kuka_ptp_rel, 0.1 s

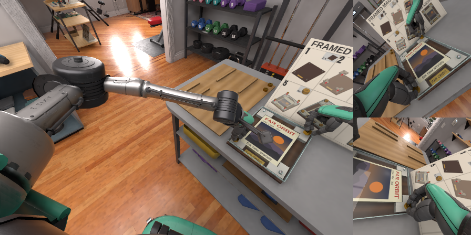R joints 41 51 -29 86 69 -64 -18, 577 -318 857, -1 -1 -100, 86 52 -1, 6, tips 15 37 125, 24 58 125, 6 57 126, -10 40 66, -21 39 60. L joints 87 26 -99 105 47 -57 59, 468 -64 856, -1 0 -100, -83 56 1, 6, tips 15 -36 124, 24 -57 125, 6 -57 125, -10 -40 66, -22 -39 60. Torso joints 247. Base. Head 19 42. Camera 130 28 1297, 61 25 -75, 33 -94 -4

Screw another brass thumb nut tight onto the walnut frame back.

R: PTP_REL {A1 3.77, A2 -2.43, A3 -0.96, A4 -6.73, A5 4.82, A6 -5.63, A7 -14.05}
L: PTP_REL {A1 -0.59, A2 -3.03, A3 0.30, A4 -1.26, A5 -1.60, A6 -7.55, A7 9.80}
L: GRIP(6.0)
